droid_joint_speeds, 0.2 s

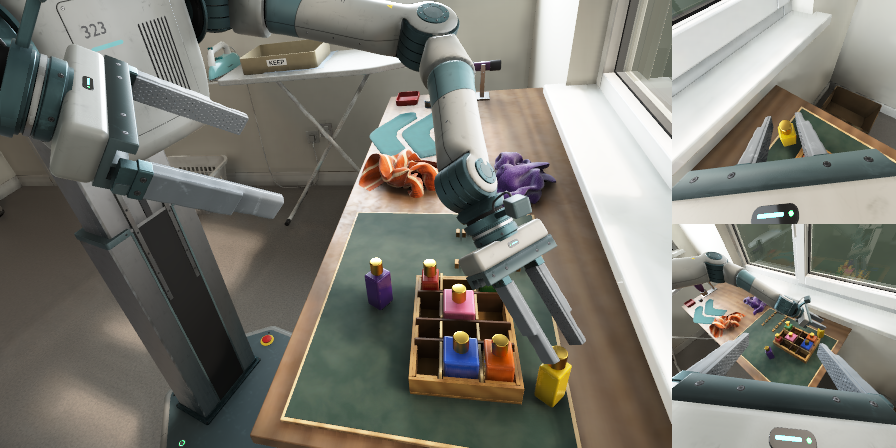R joints 46 57 -21 141 -90 73 28, 475 -162 459, 36 71 -60, 74 -61 -28, 128. L joints 75 22 -107 83 -150 35 68, 784 8 127, 63 -36 -69, -50 -87 0, 42. Torso joints 811. Camera 775 -442 636, -49 67 -56, 85 50 -15

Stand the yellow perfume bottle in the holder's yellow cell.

[0.02, 0.00, 0.00, 0.00, 0.01, 0.01, 0.01, 0.00, -0.06, -0.02, -0.01, -0.08, -0.06, -0.06, 0.03, 0.67, -0.004]
